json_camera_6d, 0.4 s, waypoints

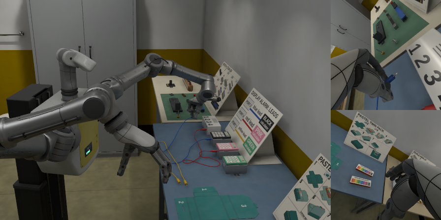R -59 168 970, -2 93 36, 99 7 -13, 104, tips 9 -10 133, 25 112 135, 6 113 135, -11 113 131. L 162 46 2121, -25 93 28, 30 35 -89, 0, tips 18 -42 122, 19 -62 123, 7 -49 68, -11 -47 60. Base. Camera 886, 1 -93 -36
{"right": {"position": [-0.059, 0.168, 0.970], "rotation": [0.149, -0.354, 0.923, 0.989, 0.069, -0.133], "gripper": 0.104, "thumb": [0.009, -0.010, 0.133], "index": [0.025, 0.112, 0.135], "middle": [0.006, 0.113, 0.135], "ring": [-0.011, 0.113, 0.131]}, "left": {"position": [0.162, 0.046, 2.121], "rotation": [0.919, 0.141, 0.369, 0.303, 0.346, -0.888], "gripper": 0.000, "thumb": [0.018, -0.042, 0.122], "index": [0.019, -0.062, 0.123], "middle": [0.007, -0.049, 0.068], "ring": [-0.011, -0.047, 0.060]}, "base": [0.000, 0.000, 0.000]}

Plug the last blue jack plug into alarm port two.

{"right": {"position": [-0.059, 0.168, 0.970], "rotation": [0.149, -0.354, 0.923, 0.989, 0.069, -0.133], "gripper": 0.104, "thumb": [0.009, -0.010, 0.133], "index": [0.025, 0.112, 0.135], "middle": [0.007, 0.113, 0.135], "ring": [-0.011, 0.113, 0.131]}, "left": {"position": [0.178, 0.082, 2.152], "rotation": [0.962, 0.199, 0.187, 0.105, 0.365, -0.925], "gripper": 0.000, "thumb": [0.020, -0.068, 0.108], "index": [0.024, -0.039, 0.108], "middle": [0.007, -0.049, 0.068], "ring": [-0.011, -0.046, 0.060]}, "base": [0.000, 0.000, 0.000]}
